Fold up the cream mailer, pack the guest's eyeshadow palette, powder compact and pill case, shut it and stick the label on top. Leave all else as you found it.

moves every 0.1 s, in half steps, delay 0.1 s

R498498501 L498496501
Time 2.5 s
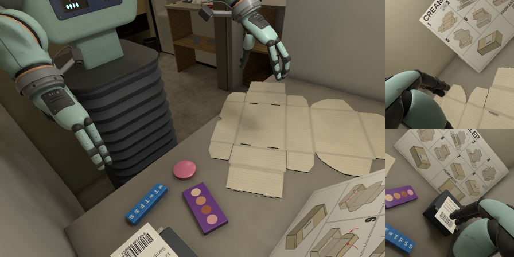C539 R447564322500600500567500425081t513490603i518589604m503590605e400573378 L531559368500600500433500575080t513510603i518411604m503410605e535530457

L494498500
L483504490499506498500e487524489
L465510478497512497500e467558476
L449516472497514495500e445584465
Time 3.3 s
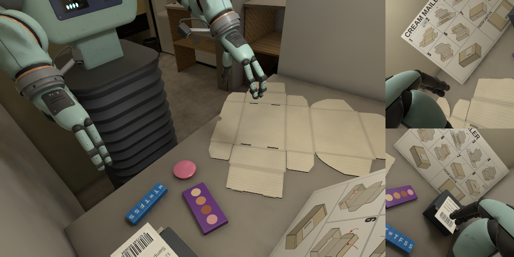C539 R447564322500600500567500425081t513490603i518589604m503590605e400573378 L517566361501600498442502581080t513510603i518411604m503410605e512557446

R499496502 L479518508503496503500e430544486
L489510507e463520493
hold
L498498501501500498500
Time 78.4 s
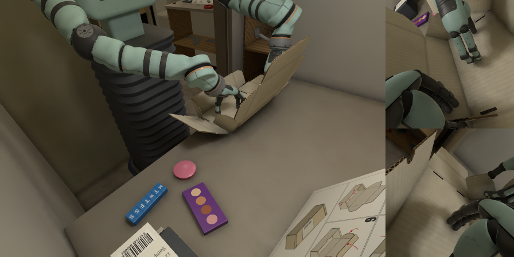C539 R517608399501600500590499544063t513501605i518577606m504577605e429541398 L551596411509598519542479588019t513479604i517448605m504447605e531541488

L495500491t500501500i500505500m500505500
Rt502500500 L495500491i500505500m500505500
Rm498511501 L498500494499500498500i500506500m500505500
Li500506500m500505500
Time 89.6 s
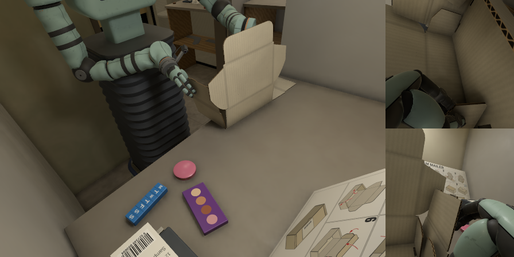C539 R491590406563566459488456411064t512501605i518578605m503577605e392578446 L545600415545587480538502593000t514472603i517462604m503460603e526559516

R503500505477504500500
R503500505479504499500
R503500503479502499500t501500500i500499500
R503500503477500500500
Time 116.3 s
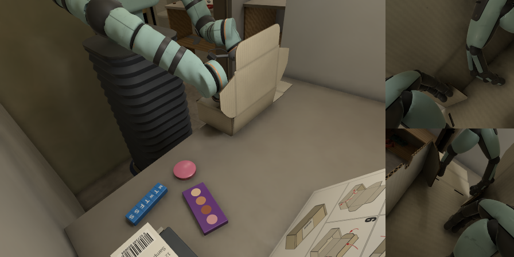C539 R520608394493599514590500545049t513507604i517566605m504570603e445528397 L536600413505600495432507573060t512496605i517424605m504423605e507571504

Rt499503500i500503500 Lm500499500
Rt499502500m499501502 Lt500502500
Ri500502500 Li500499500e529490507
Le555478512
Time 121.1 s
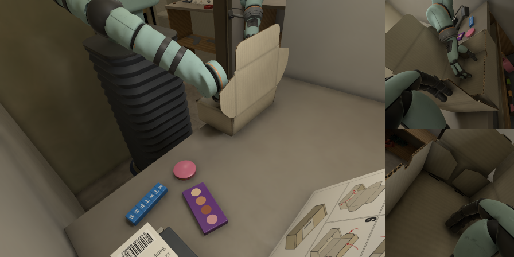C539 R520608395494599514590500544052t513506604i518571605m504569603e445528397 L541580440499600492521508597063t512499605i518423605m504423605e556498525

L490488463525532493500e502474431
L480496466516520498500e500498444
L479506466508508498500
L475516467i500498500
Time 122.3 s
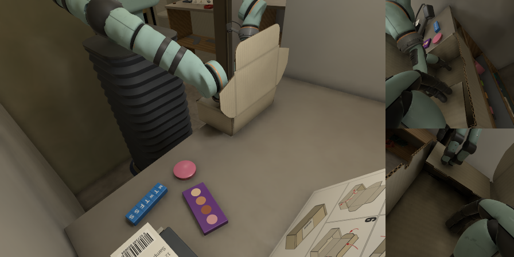C539 R520608394494599514590500545052t513506604i518571605m504570603e445528396 L532594427501600501545498589065t512499605i518419605m503424605e555508503

L513514501489520505500i500503500e498552530
Le499518511
hold
hold
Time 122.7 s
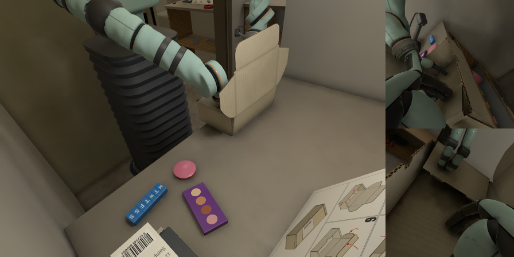C539 R520608395494599514590500544052t513506604i518571605m504569603e445528396 L533595427498600496552504585064t512499605i518422605m504422605e555514507

L501504496504502499500t501496500i500503500m500504500
L503506495506504498500t501495500i500504500m500505500
L503508495505504497500i500504500m500505500
L503508495505502497500t500495500i500504500m500505500
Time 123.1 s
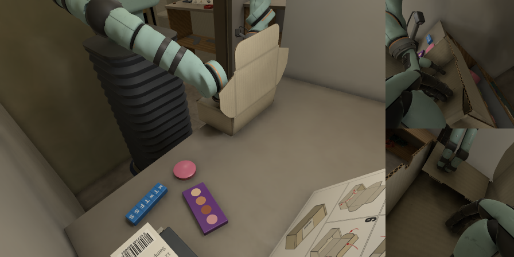C539 R520608394494599514590500544052t513506604i518571605m504570603e445528396 L533597426499600499555501584057t513495605i518426605m504424605e554515506

L503508495505502497500t500495500i500504500m500505501
L502508493505504497500i500504500m499500501
L502508493505504497500t500496500i500505500
L503508495503502497500t500496500i500505500
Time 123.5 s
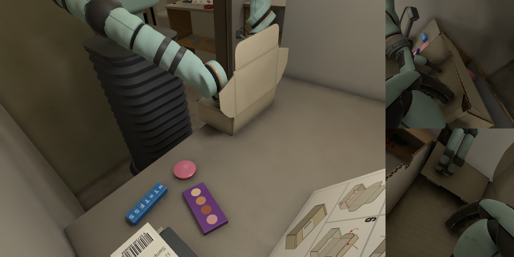C539 R520608394494599514590500544052t513506604i518571605m504570603e445528396 L534598426502600502557497582050t513490605i518430605m504425606e554515503

L503508495503502497500t500496500i500499500m500499500
L503508497t500496500i500499500
L504508499t500496500
L504508501502500499500
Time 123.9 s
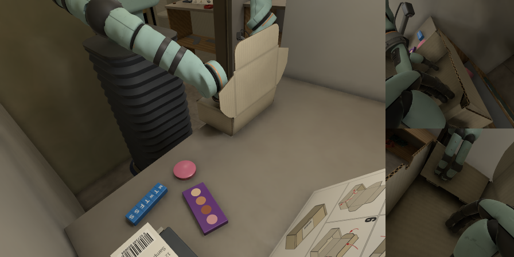C539 R520608394494599514590500544052t513506604i518571605m504570603e445528396 L534600426503600504557495582046t513486605i518430605m504424606e553516502

L504508501t500497500
L504508499t500497500
L502508501t500497500
L502508501t500497500
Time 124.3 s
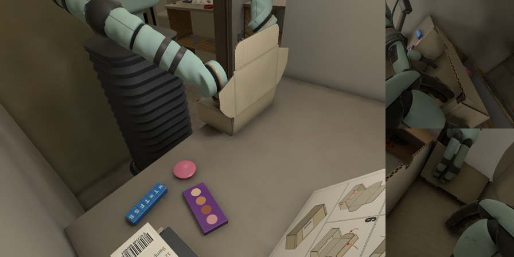C539 R520608394494599514590500544052t513506604i518571605m504570603e445528396 L535602426503600504557495582043t513483605i518429605m504424606e553517502

L504508501t500497500
L504506501t500497500
L505504503t499497500
L505504503t499497500
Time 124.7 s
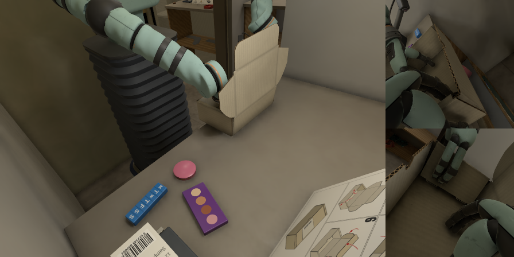C539 R520608394494599514590500544052t513506604i518571605m504570603e445528396 L536603427503600504557495582040t513480605i518429605m504424606e553518503

L505504503t500497500i500501500
L507504502t500497500i500501500
L507504502t500497500i500501500
L505504503t500497500i500501500
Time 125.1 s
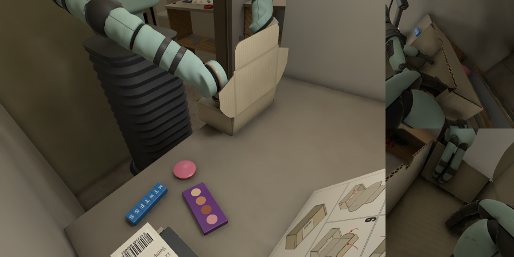C539 R520608394494599514590500544052t513506604i518571605m504570603e445528396 L537604428503600504557495582037t513476605i518429605m504424606e553519504

L504504501i500501500
L504504501t500498500i500501500
Lt500498500
Lt500497500i500501500
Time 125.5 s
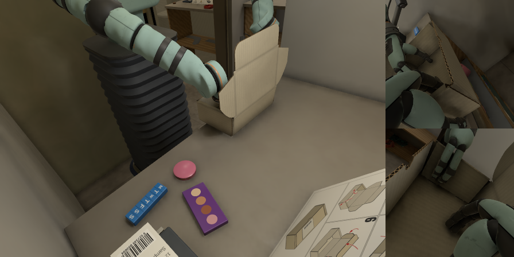C539 R520608394494599514590500544052t513506604i518571605m504570603e445528396 L538605429503600504557495582035t513474605i518428605m504424606e553520504

hold
Lt500497500
Lt500497500i500501500
Lt500497500
Lt500497500
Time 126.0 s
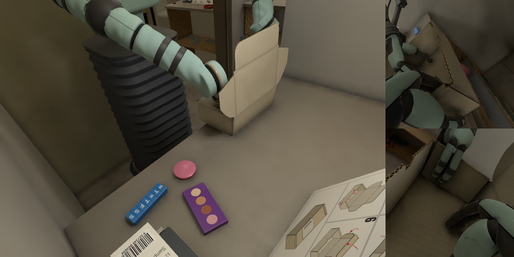C539 R520608394494599514590500544052t513506604i518571605m504570603e445528396 L538605429503600504557495582031t513470605i518428605m504424606e553520504

Lt500497500
Lt500497500
Lt499497500
Lt499496500
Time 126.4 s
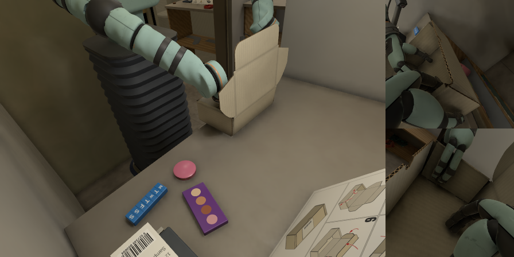C539 R520608394494599514590500544052t513506604i518571605m504570603e445528396 L538605429503600504557495582027t513466605i518428605m504424606e553520504

Lt500499499i500502500
Lt501492497i499507500m500504500
Lt502483491i499514499m500507499
Li499514499m500507499
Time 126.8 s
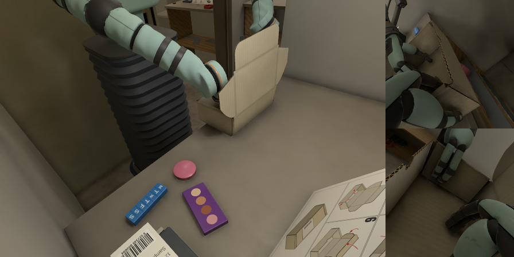C539 R520608394494599514590500544052t513506604i518571605m504570603e445528396 L538605429503600504557495582021t513463603i518431605m504426605e553520504

Lt502484492i500514498m500507499
hold
hold
L499498498t502484493
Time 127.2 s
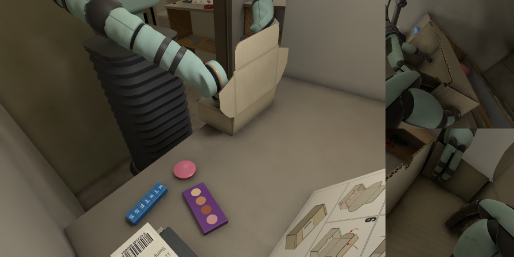C539 R520608395494599514590500544052t513506604i518571605m504569603e445528396 L538605429503600504557495582017t513461603i518434605m504430605e553520504

Lt503482492i499512499
Lt502484493i499510499
Lt503482491i500512498m500504499
Lt503480489i500514497m500505499
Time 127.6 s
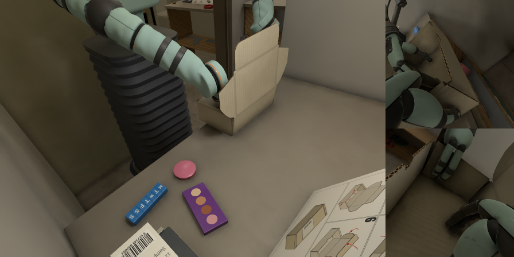C539 R520608395494599514590500544052t513505604i518571605m504569603e445528396 L538605429503600504557495582014t513460603i517435605m504431605e553520504

Lt503478487i500516497m500506499
hold
Lt503476487i500515496m500505499
Lt503477488i500511497m500505499
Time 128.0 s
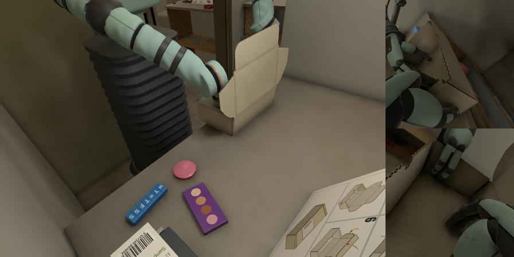C539 R520608395494599514590500544052t513505604i517571605m504569603e445528396 L538605429503600504557495582006t513457602i518441604m504436604e553520504

Lt503477489
Lt502482492i499508498m500502500
Lt501494497i500503499m500501500
Lt500501499i500499500m500499500
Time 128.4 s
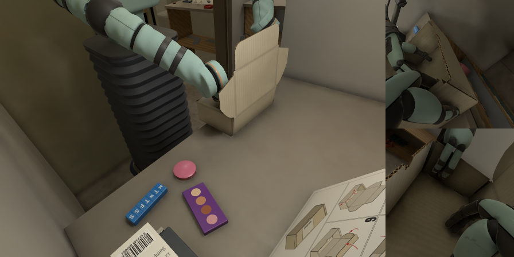C539 R520608395494599514590500544052t513505604i517571605m504569603e445528396 L538605429503600504557495582006t512458603i518441604m504437604e553520504

Lt500501499i500499500m500498500
Lt500501499i500498500m500497500
Lt501500499i500497500m500496500
Lt500506499i500494500m500494500
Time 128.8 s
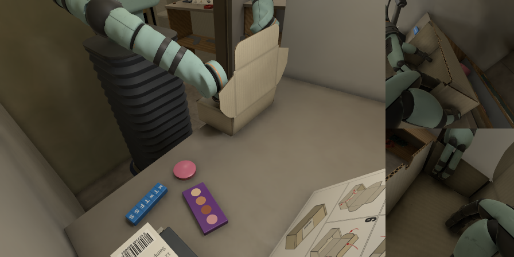C539 R520608394494599514590500544052t513506604i518571605m504569603e445528396 L538605429503600504557495582013t512462603i518439604m504434604e553520504

Lt501521501i500488501m500488501
Lt501533500i500484501m500485501
Lt500527501i500488501m500489501
Lt500515500i500495500m500496500
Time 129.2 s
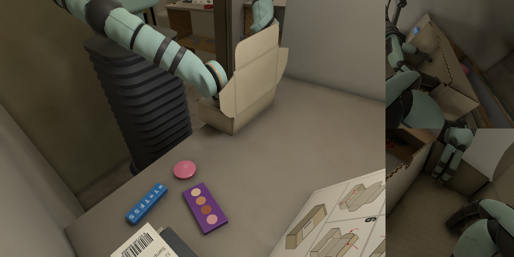C539 R520608394494599514590500545052t513506604i518571605m504569603e445528396 L538605429503600504557495582053t513488604i518424606m503420605e553520504

Li500501500m500501500
Li500504500m500503500
Li500504500m500504500
Li500504500m500505500
Lm500505500
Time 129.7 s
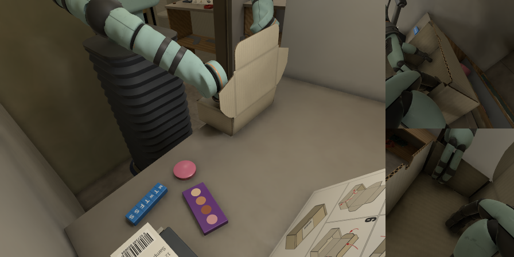C539 R520608394494599514590500545052t513506604i518571605m504569603e445528396 L538605429503600504557495582055t513493604i518427606m503422605e553520504

Lm500505500
hold
hold
hold
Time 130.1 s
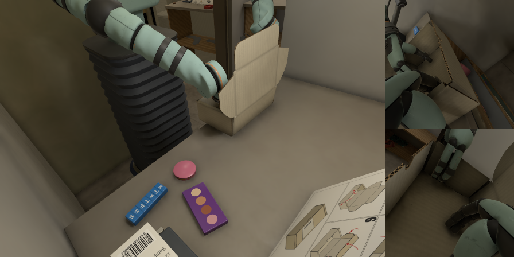C539 R520608394494599514590500545052t513506604i518571605m504569603e445528396 L538605429503600504557495582052t513493604i518429606m504428605e553520504

hold
L497498495
L496498493
L496500493
L497494495
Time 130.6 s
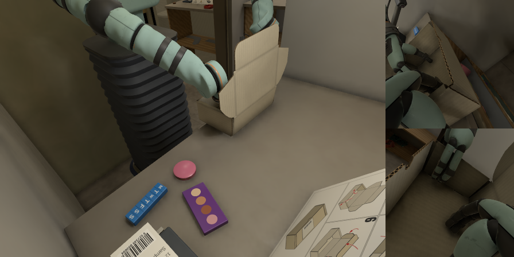C539 R520608394494599514590500544052t513506604i518571605m504569603e445528396 L537605428503600504557495582052t513493604i518429606m504428605e553520503

L497470497
L499446496
L501436498
L503438497503502497500e509450502
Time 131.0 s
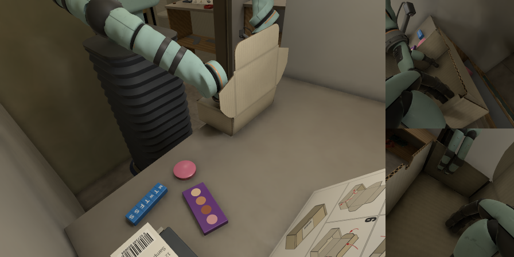C539 R520608394494599514590500545052t513506604i518571605m504569603e445528396 L537595428503600504557495582052t513493604i518429606m504428605e554513505

L511452495514504482500e503436472
L521468494526508464500
L527478493531510454500
L529484492531508454500
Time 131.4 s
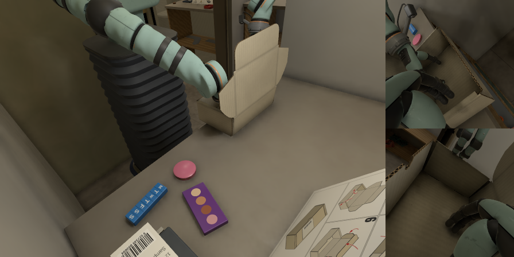C539 R520608394494599514590500544052t513506604i518571605m504569603e445528396 L542587428527595518557469576052t513493604i518429606m504428605e554499496

L519498493521504470500
L507514496
L501518498
L500520500i500497500
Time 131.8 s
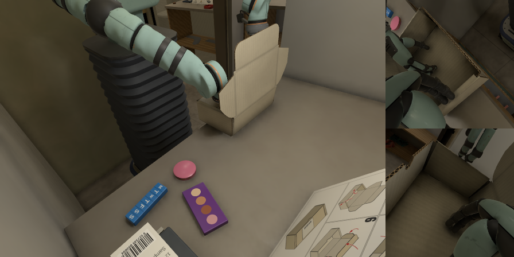C539 R520608394494599514590500545052t513506604i518571605m504570603e445528396 L544588427539588526554456572049t513493604i517433605m504429605e551497490

L502522499i500494500
L502526501i501492500
L505530503i501489501
L505532505i501486501m500494501
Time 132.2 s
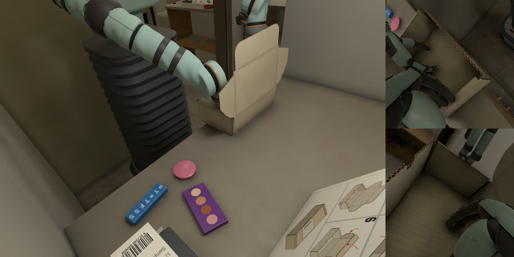C539 R519608394494599514590499544051t513507604i518571605m504571603e445528396 L544589426539589524554457572044t513493604i517439603m503434604e551498489

Li501483501m500492502
L508530506i502479501m500489502
Li502477501m501488503
Li502475501m501486503
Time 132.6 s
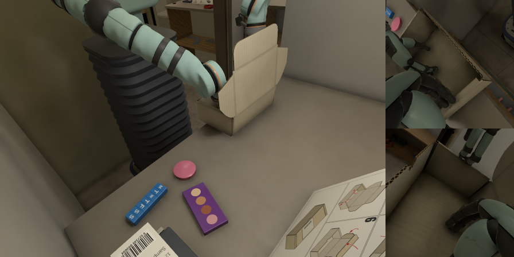C539 R519608394494599513590499544051t512508604i518571605m503571603e445528396 L543589426539589524554457573043t513493604i517440603m503435604e551499489

Li503472500m501485503
Li503470499m501484502
Li503470499m501484502
Li503469498m500483502
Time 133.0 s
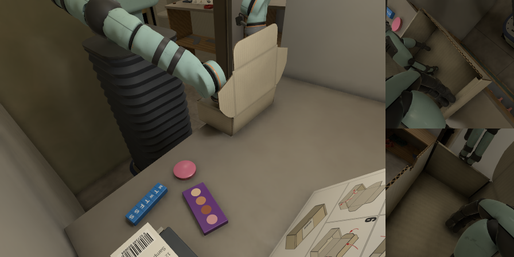C539 R519608395494599513590499544051t512508604i518571605m503571603e445528396 L544589426539589524554457573045t513493604i517438604m504433605e551499489

Li503469498m500483502
Li503468497m500482501
Lm500482501
L505534505i504467496m500482501
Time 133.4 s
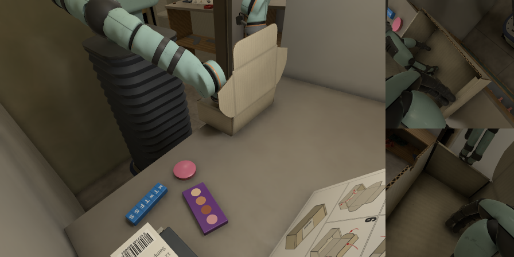C539 R519608395494599513590499544051t512507604i518571605m503571603e445528396 L544588426539589524554457573047t513493604i517436605m504431605e551498489

Lm500482500
R496520501 Li504466495m500482500
R493520498 L502536499i504466494m500482500 B500502500
R488520493 L497536495i504465494m500482500 B500505500
R485520490 L491536490i504464493 B500509500
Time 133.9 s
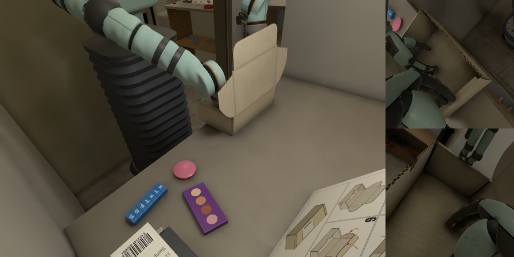C539 R519608395494599513590499544051t512508604i518571605m503572603e445528396 L544588426539589524554457573047t513493604i517436605m504429605e552499490

R482520486 L488534487i504463493m500482501 B499511500
R481520484 L488534487i505462493 B499511500
R482520486 L488536487i505462492m500482501 B499511500
R484520488 L491536488 B500509500
